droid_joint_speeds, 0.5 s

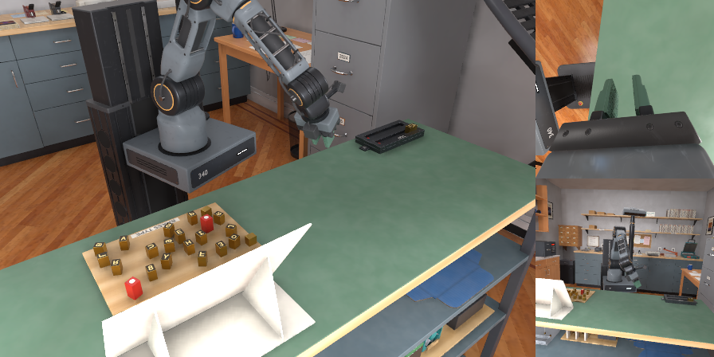R joints -3 20 111 37 56 65, 469 118 958, -4 50 -86, 100 8 0, 25. Torso joints 469. Base. Camera 975 -764 1442, -53 67 -51, 79 61 -2

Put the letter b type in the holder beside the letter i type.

[0.69, -0.06, 0.09, -0.32, 0.37, -0.72, 0.73, 0.000, 0.000, 0.000, 0.000]
